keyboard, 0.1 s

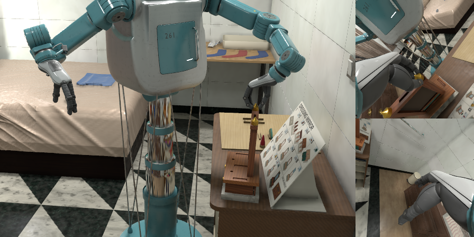R -349 437 1187, 0 100 1, 65 1 -76, 96, tips 15 -12 123, 21 106 124, 4 106 125. L 305 527 1441, -4 100 2, 93 4 -36, 16, tips 18 -33 124, 23 -66 125, 5 -62 124. Base. Camera 832, 1 38 93, 100 -1 0

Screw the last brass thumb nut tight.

L> e3 x15
